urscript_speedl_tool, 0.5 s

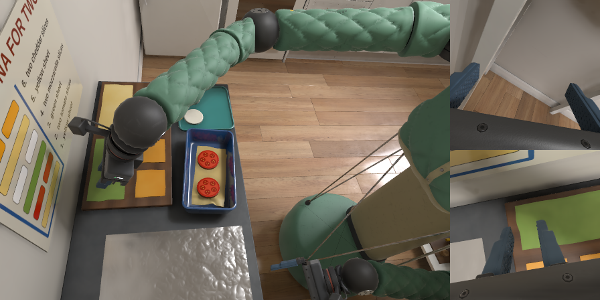R -183 577 287, -46 88 -6, -15 -1 99, 30. L 277 824 99, -89 44 -12, -29 -34 90, 110. Camera 1559, 12 83 55, 99 -15 0

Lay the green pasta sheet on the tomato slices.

speedl(in_tool([-0.023, 0.008, 0.084, -0.01, 0.01, 0.04]), a=5) # right
rq_move(185) # right
speedl(in_tool([0.000, 0.000, 0.000, 0.00, 0.00, 0.00]), a=5) # left
rq_move(0) # left
